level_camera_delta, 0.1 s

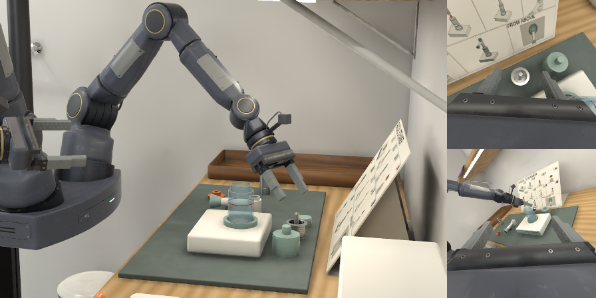R -286 264 1298, 88 7 46, 40 41 -82, 110. L 162 422 1541, 49 74 -46, -68 0 -73, 73. Base. Camera 1343, 0 21 98, 100 -1 0

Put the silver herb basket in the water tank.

R500500500 L502504498500500500500 B500500500
